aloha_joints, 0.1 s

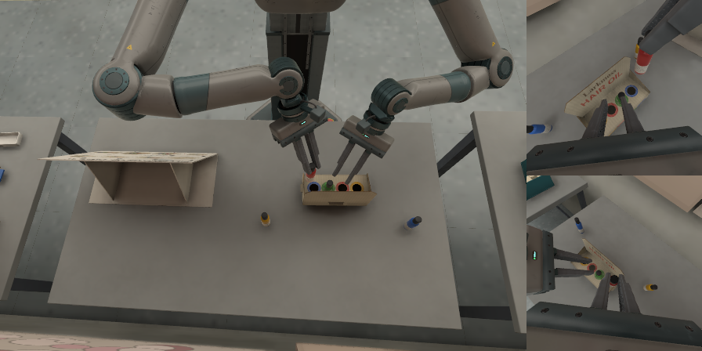R joints 80 22 -94 124 -129 79 71, 537 40 1070, 40 28 -87, 58 -82 0, 18. L joints 29 43 -51 132 -147 78 33, 521 137 970, 48 -33 -82, -56 -83 0, 31. Torso joints 865. Base. Camera 879 -19 1858, -37 -8 -93, -5 100 -6
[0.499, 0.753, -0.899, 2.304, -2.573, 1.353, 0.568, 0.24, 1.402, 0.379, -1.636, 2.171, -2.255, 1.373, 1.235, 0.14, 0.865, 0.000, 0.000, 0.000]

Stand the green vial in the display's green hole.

[0.424, 0.884, -0.816, 2.355, -2.575, 1.338, 0.672, 0.40, 1.394, 0.296, -1.641, 2.122, -2.264, 1.381, 1.250, 0.09, 0.866, 0.000, 0.000, 0.000]
